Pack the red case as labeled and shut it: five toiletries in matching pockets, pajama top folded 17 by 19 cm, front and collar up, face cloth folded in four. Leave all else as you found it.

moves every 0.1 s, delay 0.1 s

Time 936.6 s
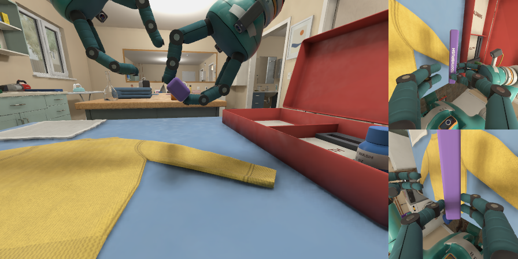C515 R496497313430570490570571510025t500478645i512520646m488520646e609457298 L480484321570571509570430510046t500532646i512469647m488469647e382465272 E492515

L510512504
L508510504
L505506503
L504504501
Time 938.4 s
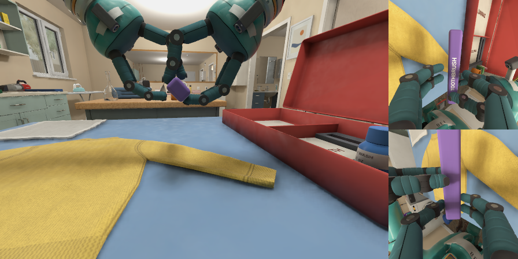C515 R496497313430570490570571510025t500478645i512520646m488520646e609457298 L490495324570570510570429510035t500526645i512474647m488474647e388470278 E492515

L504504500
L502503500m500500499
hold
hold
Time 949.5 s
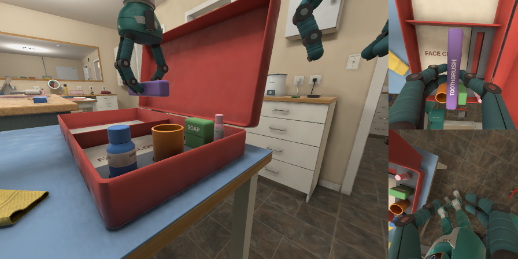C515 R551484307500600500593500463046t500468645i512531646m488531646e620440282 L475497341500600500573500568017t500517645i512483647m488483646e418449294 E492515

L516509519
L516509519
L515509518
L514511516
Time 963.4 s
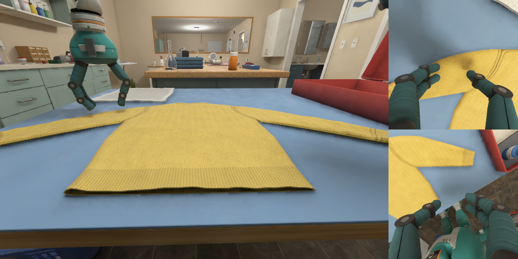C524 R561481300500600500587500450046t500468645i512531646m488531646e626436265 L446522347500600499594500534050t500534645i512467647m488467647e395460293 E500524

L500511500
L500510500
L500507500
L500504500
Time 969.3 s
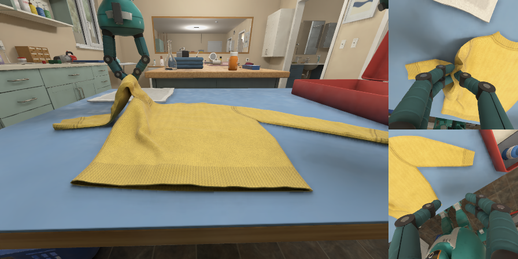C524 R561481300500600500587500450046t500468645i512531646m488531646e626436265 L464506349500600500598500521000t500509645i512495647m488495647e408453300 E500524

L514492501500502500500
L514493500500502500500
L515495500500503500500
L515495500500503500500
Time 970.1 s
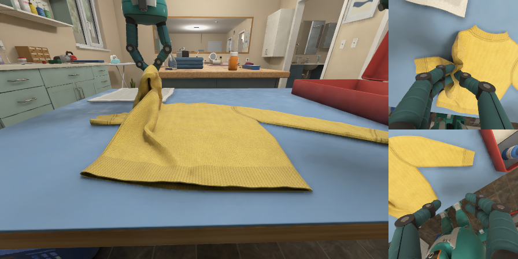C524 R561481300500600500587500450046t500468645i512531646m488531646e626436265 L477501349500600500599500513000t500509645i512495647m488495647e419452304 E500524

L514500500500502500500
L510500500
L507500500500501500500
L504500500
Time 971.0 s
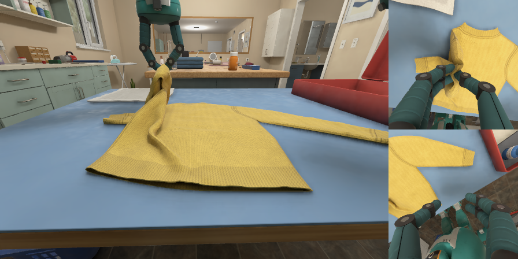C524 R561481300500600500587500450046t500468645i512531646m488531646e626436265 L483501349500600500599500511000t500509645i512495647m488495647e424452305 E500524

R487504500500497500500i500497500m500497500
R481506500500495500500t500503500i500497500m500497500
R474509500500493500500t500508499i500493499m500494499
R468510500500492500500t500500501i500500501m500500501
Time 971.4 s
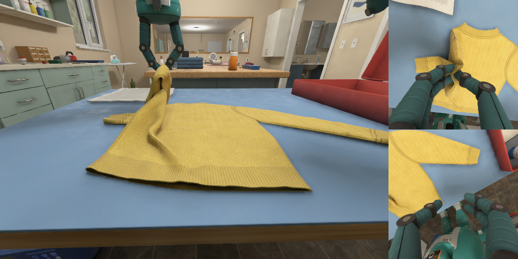C524 R554483300500600500589500455039t500472645i512527646m488528646e621437272 L483501349500600500599500511000t500509645i512495647m488495647e424452305 E500524

R466511500500492500500i500501500m500501500
R466511499500492500500t500496501
R466511500500492500500t500498500i500502500e474501526
R465511500500492501500e472500524
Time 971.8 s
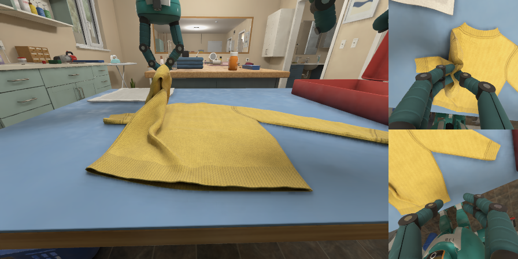C524 R540488300501600500594499467039t500472646i512527647m488527646e610438285 L483501349500600500599500511000t500509645i512495647m488495647e424452305 E500524

R465511500500492501500e472502523
R466511500500492500500e470502522
R466511500500492500500
R466511500501492501500 L500500500
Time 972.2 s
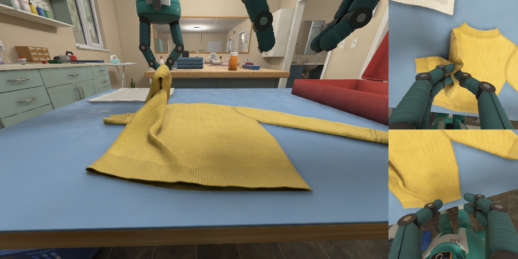C524 R525493300501600500598499478040t500471646i512528647m488528646e597438295 L483501349500600500599500511000t500509645i512495647m488495647e424452305 E500524

R466511499500492501500
R466511500500492500500
R466511500500491500500
R466511500501492501500
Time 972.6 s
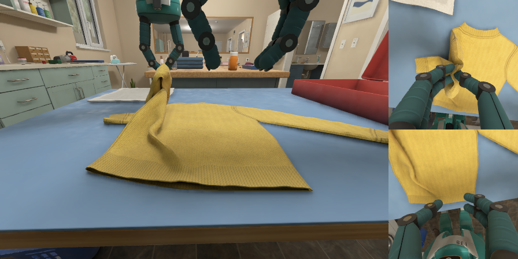C524 R510498300501600500600499491040t500471646i512528647m488528646e582441302 L483501349500600500599500511000t500509645i512495647m488495647e424452305 E500524

R467512499500494501500
R467513499500495500500
R467514499
R467514499e468503504
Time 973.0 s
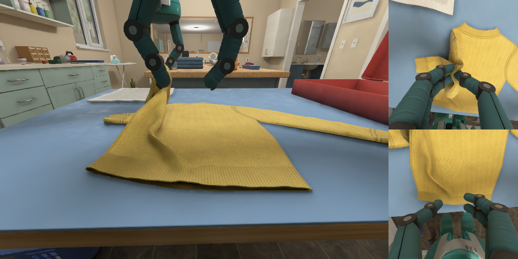C524 R495503299501600500600499500040t500471646i512528647m488528646e567445306 L483501349500600500599500511000t500509645i512495647m488495647e424452305 E500524

R467514498e467503502
R467514498e469508502
R467515498e468510501 Le500499500
R469515498
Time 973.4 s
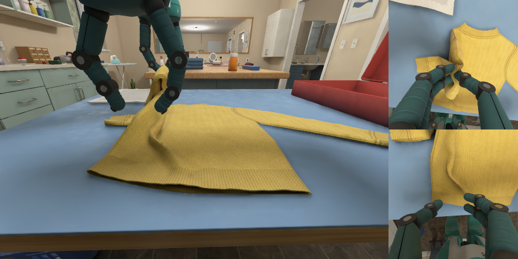C524 R481510299501600499600499499040t500471646i512528647m488528646e553448307 L483501349500600499599500511000t500509645i512495647m488495647e424452305 E500524

R473510499
R479510498
R486506499
R492504500
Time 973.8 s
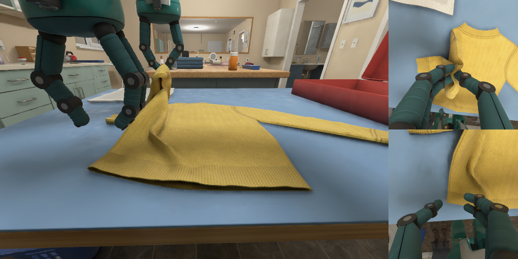C524 R470514298501600500600499499040t500471646i512528647m488528646e543450305 L483501349500600500599500511000t500509645i512495647m488495647e424451305 E500524

R496502500
hold
hold
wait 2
R500501500
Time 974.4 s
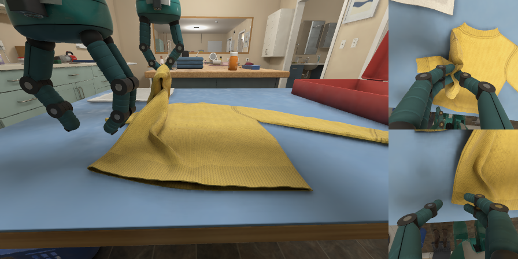C524 R468515298500600500600500499040t500471646i512528647m488528646e542451305 L483501349500600500599500511000t500509645i512495647m488495647e424451305 E500524

R501502500500501500500
R501505499500502499500
R502507499501503499500
R502509498501504499500
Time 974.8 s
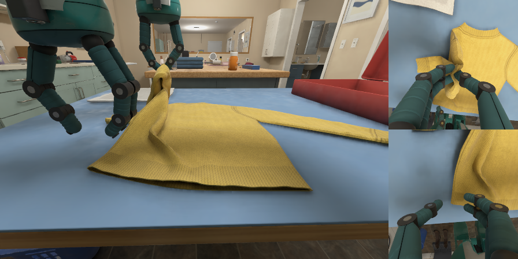C524 R469517298501600500600499497040t500471646i512528647m488528646e542452305 L483501349500600500599500511000t500509645i512495647m488495647e424451305 E500524

R503511498500505498500
R503512497500505498500
R502512497500505498500
R502512497500505498500
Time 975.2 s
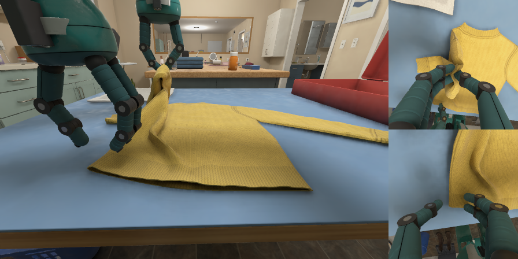C524 R470522297504600500599496489040t500471646i512528647m488528646e541454305 L483501349500600500599500511000t500509645i512495647m488495647e424451305 E500524

R503512498500506498500
R502510499500505499500
R501508499500503499500
R501505499501502499500
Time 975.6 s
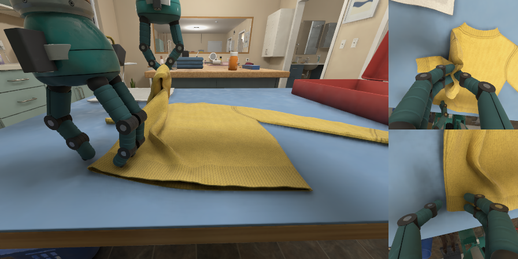C524 R471526296506600500598494482040t500471645i512528647m488528646e540456305 L483501349500600500599500511000t500509645i512495647m488495647e424451305 E500524

R501504499
R501504499500501499500
hold
hold
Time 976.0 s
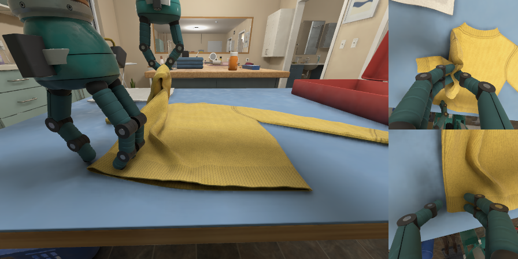C524 R471526296506600501598494481039t500471645i512528647m488528646e540456305 L483501349500600500599500511000t500509645i512495647m488495647e424451305 E500524

hold
R503502499499499501500t500504500i500495500m500496500
R504501499499499503500
R504501500500500502500i500495500m500496500
R503501500t500504500i500495500m500496500
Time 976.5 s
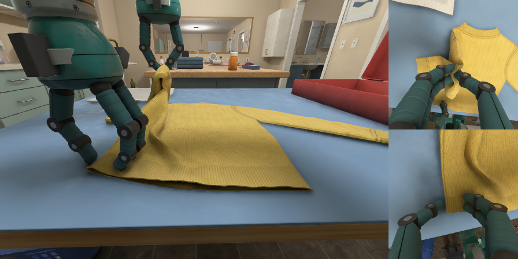C524 R472526296503600500598497481033t500474645i512524647m488525646e543456306 L483501349500600500599500511000t500509645i512495647m488495647e424451305 E500524

R502501500t500504500i500495500m500496500
R503501500t500504500i500495500m500496500
R503501499t500504500i500495500m500496500
R503501499t500504500i500495500m500496500
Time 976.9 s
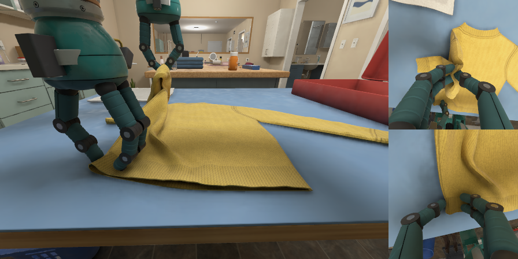C524 R473526296503600500598497481024t500478645i512519646m488520646e544456306 L483501349500600500599500511000t500509645i512495647m488495647e424451305 E500524

Rt500504500i500496500
R502501500t500504500i500496500m500497500
R503501500t500504500i500496500m500497500
R503501499t500504500i500496500m500497500
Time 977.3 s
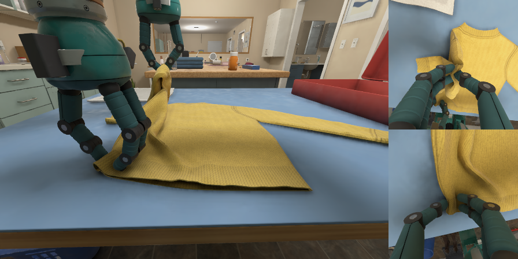C524 R474526295503600500598497481015t500483645i512514646m488516646e545456306 L483501349500600500599500511000t500509645i512495647m488495647e424451305 E500524

R503501499t500504501i500496501m500497501
Rt500504500i500496500m500497501
R502501500t500504500i500496500m500497501
R503501499t500505500i500495500m500496500
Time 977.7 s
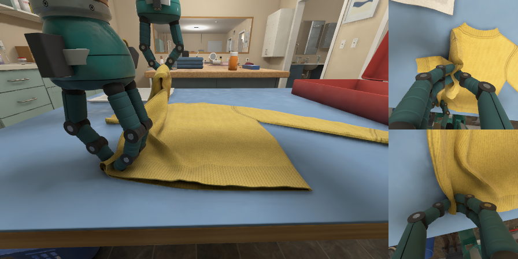C524 R475526295503600501598497481007t500487646i512510646m488513646e546456307 L483501349500600500599500511000t500509645i512495647m488495647e424451305 E500524

Rt500505500m500496500
Rt500505500i500496500m500496500
Rt500506499i500495500m500496500
Rt500506499m500496500
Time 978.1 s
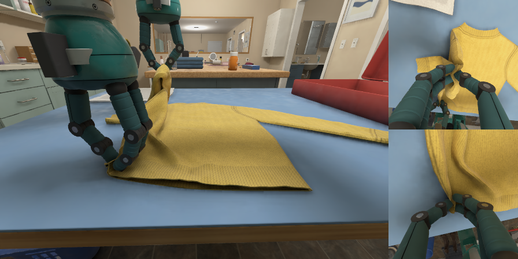C524 R475526295503600501598497481000t500492646i512506647m488508647e546456307 L483501349500600500599500511000t500509645i512495647m488495647e424451305 E500524

Rt500502499i500494500m500495500
Ri500499499m500494500
hold
Rm500493499
Rt500510496i500492497m500494497
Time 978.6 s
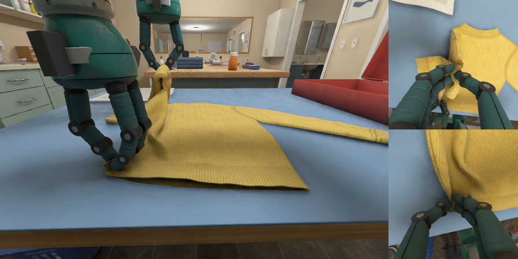C524 R475526295503600500598497481000t500490647i512506647m488505647e546456307 L483501349500600500599500511000t500509645i512495647m488495647e424451305 E500524

Rt500518491i500485494m500488494
Rt500524487i500480491m500484491
Ri500482491
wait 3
R500501500 L501501500500501500500
R500500499 L502501500
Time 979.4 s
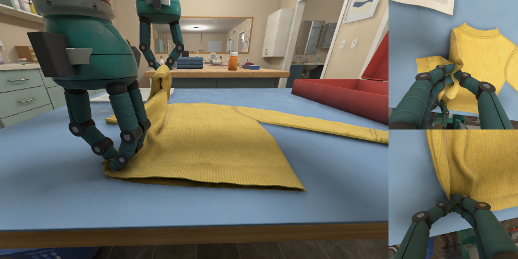C524 R475526295503600500598497481000t500492646i512503647m488504647e546456307 L483501349500600500599500511000t500509645i512495647m488495647e424451305 E500524

R501498498500499502500 L504502500500501500500
R501495497 L507502500500502500500
R502493495500499503500 L509504500500503500500
R502491494500499504500 L510505500500504499500
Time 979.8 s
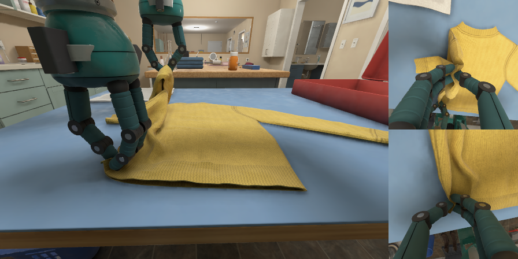C524 R476525294501600500598499482000t500492646i512503647m488504647e548455307 L485502349500600500600500508000t500509645i512495647m488495647e426451306 E500524

R502490494500498504500 L511506500
R502490494500498503500 L511506500501502500500
R502491494500498504500 L511507500501502500500
R503492494500499504500 L511508500500502500500
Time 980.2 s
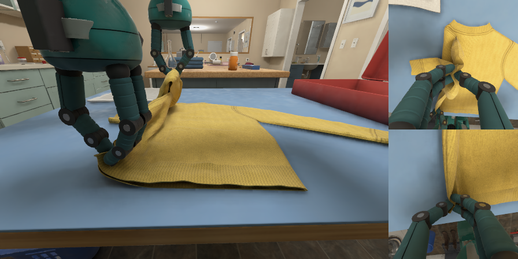C524 R477520291495600501599505485000t500492646i512503647m488504647e552453307 L490504349500600500600500504000t500509645i512495647m488495647e429453306 E500524

R505494495500499504500 L510508500
R507495495500498505500 L510508500500501500500
R508497496499498506500 L510508500500502500500
R509498496499499507500e522500500 L510508500
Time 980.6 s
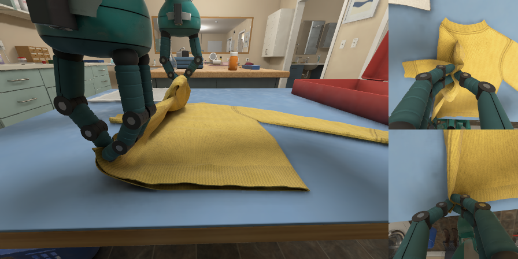C524 R479518289488599501598512487000t500492646i512503647m488504647e559453307 L494508349500600500600500502000t500509645i512495647m488495647e433455307 E500524

R511499496500499507500 L510508500500502500500
R511500497500498507500 L509509501
R511502498500498507500 L508510501500502500500
R511503498500499507500 L507510500500502500500
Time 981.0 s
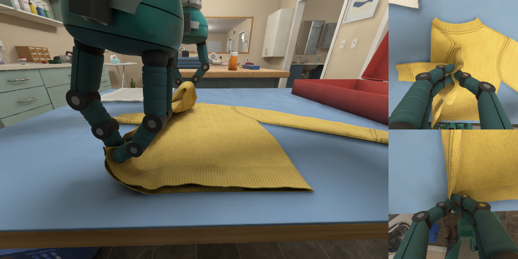C524 R483518288477597500597523489000t500492646i512503647m488504647e570455307 L498512350500600500600500499000t500509645i512495647m488495647e437457308 E500524

R511504498500500506500 L506510499500502500500
R510504499500500505500 L506511499500502500500
R510506499500500505500 L506512500500503500500
R510506499500500505500 L506511501
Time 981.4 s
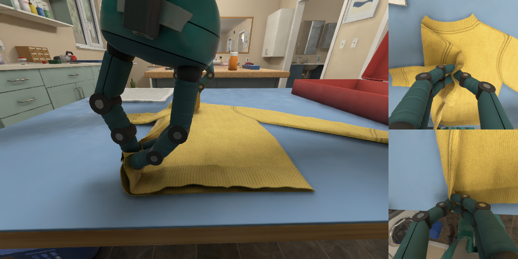C524 R488519287469595500594531490000t500492646i512503647m488504647e579458305 L501516349500600500600500496000t500509645i512495647m488495647e440460308 E500524

R508505500500500505500 L506509500500502500500
R506504500 L504507500
R504503499500500502500 L502505500500501499500
R503502500 L501503500
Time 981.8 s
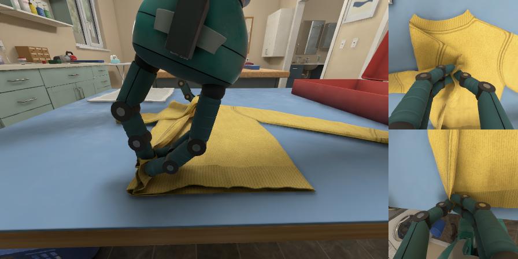C524 R491521287463593500593536490000t500492646i512503647m488504647e585461304 L503520350500600500600500493000t500509645i512495647m488495647e441461308 E500524

R501501501500500501500 L501501500
R500500500
hold
hold
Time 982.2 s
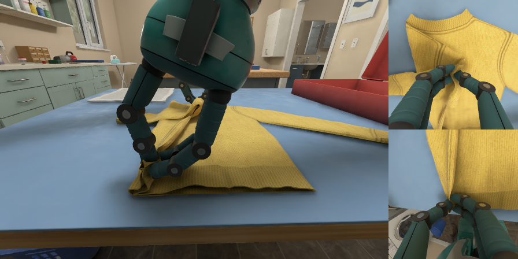C524 R491522287462593500592538490000t500492646i512503647m488504647e586461304 L504520350501600500600499493000t500509645i512495647m488495647e441462308 E500524

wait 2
R499500500 L499500500
R498500500 L497500500
R497500500 L495501501
R497500500 L494501501500500501500
R496500500 L493500501
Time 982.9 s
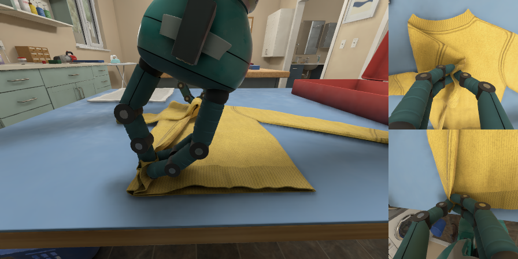C524 R490522287462593500592538490000t500492646i512503647m488504647e585461304 L502521350501600500600499493000t500509645i512495647m488495647e440462308 E500524

R496500500 L493500501
R495500500 L492501500
R495500500 L492501500
R496500499 L493500501501500500500
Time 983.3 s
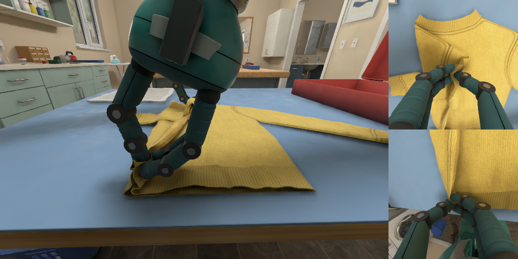C524 R488522287462593500592538490000t500492646i512503647m488504647e582462305 L499521350500600500600500493000t500509645i512495647m488495647e437462308 E500524

R497500500 L494500501
R497500500499500499500 L495500501
hold
R499500500500500500500 L498500500
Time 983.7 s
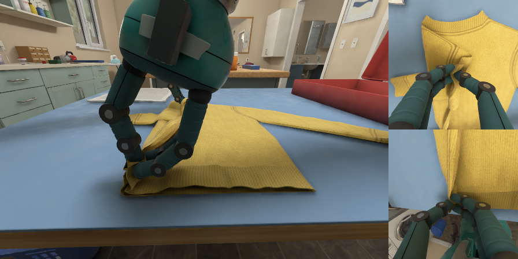C524 R487522287463593500592537489000t500492646i512503647m488504647e581462305 L496521350500600501600500493000t500509645i512495647m488495647e435461308 E500524

hold
hold
hold
R499500500 L499499500
R498499500500500499500 L498498500
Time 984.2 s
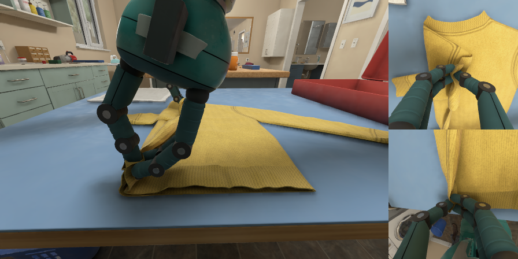C524 R487522287463593500592537489000t500492646i512503647m488504647e581462305 L496521350500600501600500493000t500509645i512495647m488495647e435461308 E500524

R498498500500500497500 L496495500500499500500
R497498500500499496500 L495493500
R495498500500499496500 L493491500500498500500
R495497501501499495500 L491490499
